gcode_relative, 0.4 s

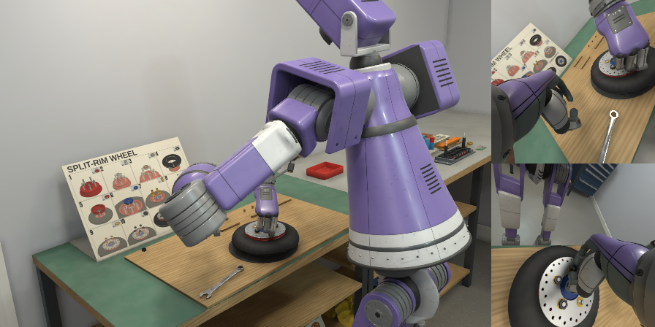R 328 15 66, 15 -5 -99, -73 66 -14, 7, tips 17 31 106, 18 62 108, 7 44 74, -10 40 65. L 357 196 122, 0 0 -100, -86 51 0, 9, tips 17 -30 106, 18 -64 108, 6 -43 74, -10 -40 66. Base. Camera -591 967 709, 69 -65 -31, -70 -71 -5

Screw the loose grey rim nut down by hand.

T1 G91 G1 X-1.4 Y0.6 Z0.5 A-3.2 B2.2 C27.3 S6.9
T1 M100 (ring) -0.3 0.2 1.2
T2 G91 G1 X0.0 Y0.0 Z0.0 A0.0 B0.0 C0.0 S9.0
